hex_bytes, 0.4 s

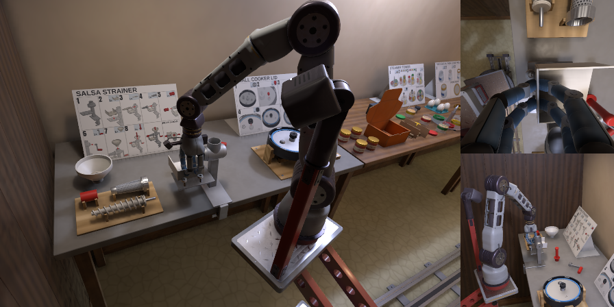R -77 595 736, -1 100 0, -46 0 89, 0, tips 18 -6 145, 18 6 145, -18 6 146, -18 -6 146. Base. Camera 734, 6 57 82, 99 -10 0

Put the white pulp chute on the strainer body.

7EC7F880E7CE801801FFF800800800800800800800800800800800800800800800
